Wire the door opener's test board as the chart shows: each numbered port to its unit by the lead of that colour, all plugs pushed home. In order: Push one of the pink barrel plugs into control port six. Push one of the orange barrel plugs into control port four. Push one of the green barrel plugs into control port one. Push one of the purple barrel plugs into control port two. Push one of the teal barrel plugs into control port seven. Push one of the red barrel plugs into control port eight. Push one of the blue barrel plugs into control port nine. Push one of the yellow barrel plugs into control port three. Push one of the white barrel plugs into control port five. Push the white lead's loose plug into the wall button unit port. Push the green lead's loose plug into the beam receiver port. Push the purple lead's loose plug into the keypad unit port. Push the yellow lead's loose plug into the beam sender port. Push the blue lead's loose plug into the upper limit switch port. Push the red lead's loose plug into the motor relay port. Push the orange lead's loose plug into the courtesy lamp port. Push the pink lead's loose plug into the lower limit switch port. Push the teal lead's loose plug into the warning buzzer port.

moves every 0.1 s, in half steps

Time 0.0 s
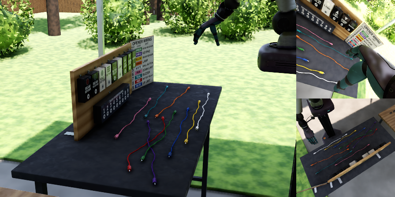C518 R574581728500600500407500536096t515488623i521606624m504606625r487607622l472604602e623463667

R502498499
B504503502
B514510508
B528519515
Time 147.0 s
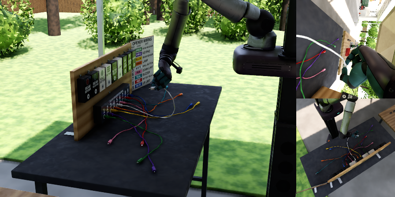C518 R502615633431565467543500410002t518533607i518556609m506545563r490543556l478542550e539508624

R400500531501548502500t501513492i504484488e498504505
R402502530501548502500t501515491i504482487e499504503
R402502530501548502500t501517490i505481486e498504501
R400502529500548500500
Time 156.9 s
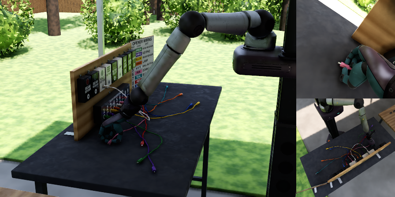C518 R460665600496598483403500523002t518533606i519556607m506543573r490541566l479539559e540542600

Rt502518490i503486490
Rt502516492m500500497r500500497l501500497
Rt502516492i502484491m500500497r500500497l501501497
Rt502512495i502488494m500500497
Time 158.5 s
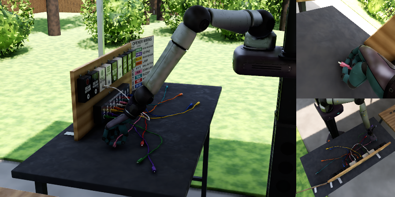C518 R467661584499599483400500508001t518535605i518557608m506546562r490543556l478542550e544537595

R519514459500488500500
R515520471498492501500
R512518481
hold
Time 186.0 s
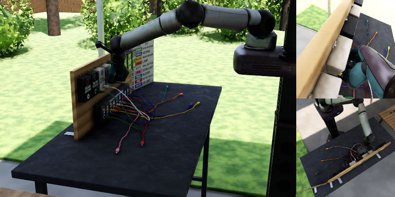C518 R456620668466594499534514593000t516536605i519556607m507545562r490543555l478542551e539533605

Re499512498
Re501524491
Re503540484
Re506546481
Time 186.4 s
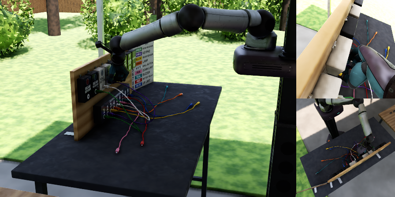C518 R456620668466594499534514593000t516536605i519556607m507545562r490543555l478542551e539536603

R491498499t503510495i502489494e505546483
R497498499t501502499i501498499
R500498500t500498500i500501500
R502498499t500496501i500503500
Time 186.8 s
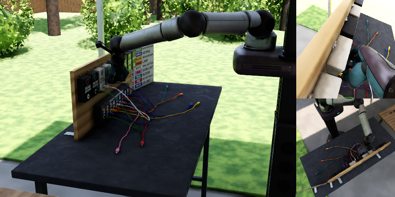C518 R456620668466594499533514593002t516534605i518559608m507545562r490543555l478542551e540542600

R504498500t500495500i499503499
hold
R510492498t500499500
R515478499t500501500
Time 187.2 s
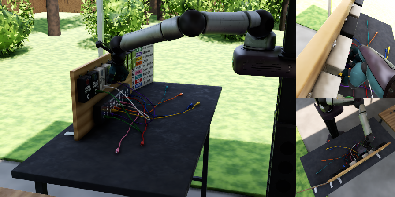C518 R456620668466594498533514593008t516531605i518561607m507545562r490543555l478542551e540541600

R527464498499498498500t501501500i500502500m500499504r500498504l500499503
R546454502499494496500t501500500m500499505
R564458511498488490500t501499501i500501501m500500506r500499503
R576472525498478484500m500500506r500499505l501498503
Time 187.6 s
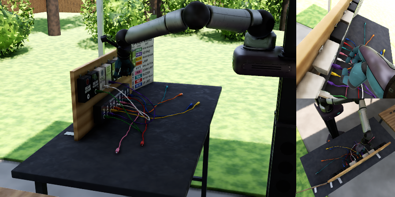C518 R464613668469595496529513595008t517531606i518563608m507544568r490542559l478541554e544534596

R581486540498472477500m499500506l501498503
R583496550498466473500r500499505l500500502
R583498552498466471500m500500503r500500502l500500502e501454519
R583502550500464470500r500500502
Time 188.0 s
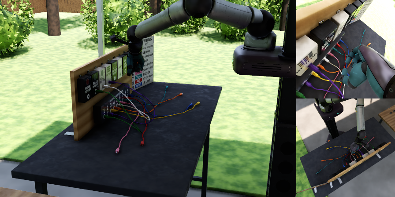C518 R479612676486599490512511599008t517530606i518563608m506544574r490540564l478539557e545523598

R585506550502464471500m500500501r500500502l501499503
R587514551502464471500l501500502
R590522554504466471500
R593530555507466472500
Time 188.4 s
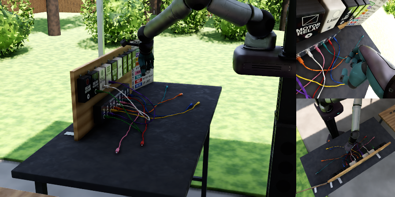C518 R495615685506599491492510599008t517530606i518563608m506544574r490540566l479539559e545517602

R595536554509466471500
R597538556509466473500
R597538556509466473500
R597540556511466472500
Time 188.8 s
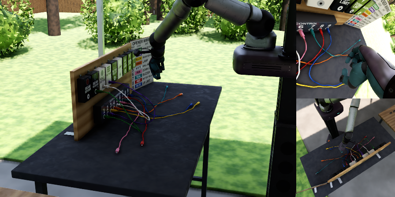C518 R512622694523597499473507596008t517530606i518563608m506544574r490540566l479539559e543515607

R597540554512464474500
R599540553514464474500
R599540555516466475500
R601542554517466477500
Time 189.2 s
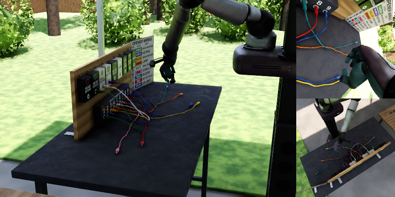C518 R529629704537592514454505589008t517530606i518563608m506544574r490540566l479539559e540516612

R601542554518466479500
R600542552520466478500
R602542552520466480500
R602542552522466479500
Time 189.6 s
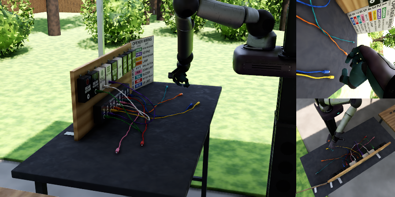C518 R547636714544584532437503578008t517530606i518563608m506544574r490540566l479539559e535525617

R600544552523466481500
R595550548523466481500
R581556540523466483500
R561564526524466485500
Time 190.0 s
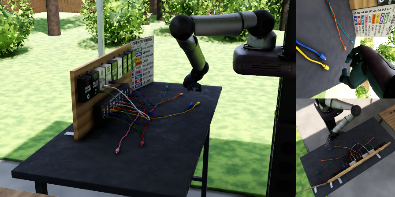C518 R562644723545572552423502564008t517530606i518563608m506544574r490540566l479539559e532547618

R540568515523470487500
R522560507520476490500
R510546503513482495500
R504526500508490497500
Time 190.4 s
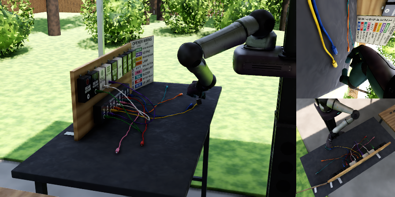C518 R566654724540564566415500552008t517530606i518563608m506544574r490540566l479539559e540573609

hold
R501502502
hold
hold
R503512501t500498501i499502500e492498514
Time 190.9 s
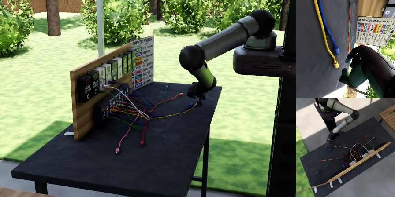C518 R565655724540563567414500551008t517530606i518563608m506544574r490540566l479539559e542576607

R503526501e488498524
R503534501t500498500e489504528
R503532501e494508524
R503530501e496510518
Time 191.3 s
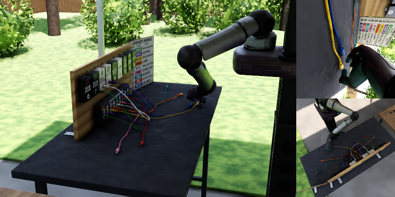C518 R565660724540563567414500551011t517528606i517565608m506544574r490540566l479539559e540576611

R503526501e496508518
R503518501e498506511
Re498502507
hold
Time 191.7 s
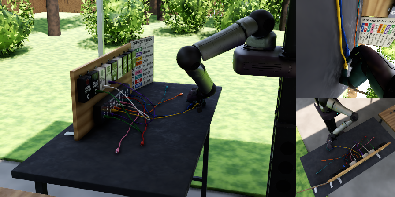C518 R566663724540563567414500551011t517528606i517565608m506544574r490540566l479539559e540577613

Ri500501500
hold
Rt501505500i501495500
hold
hold
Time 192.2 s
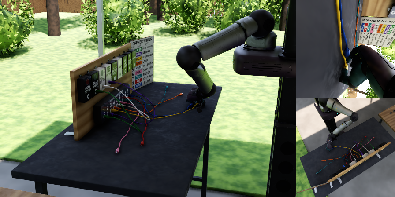C518 R565663724540563567414500551007t517531606i518563608m506544574r490540566l479539559e540577613

Ri500495500
Ri500495500
Rt500502500i500495500
Rt500503501i501495500
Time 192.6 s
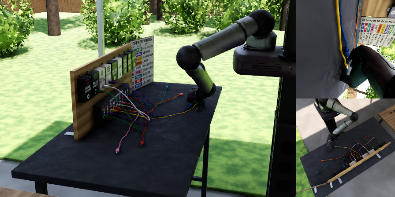C518 R565663724540563567414499551003t517533606i518560608m506544574r490540566l479539559e540577613

Rt500503500i501494499
Rt501501499i501496498
Rt502508495i502490494m500500498r500500497l500500498
Rt502515491i503485490m500500497
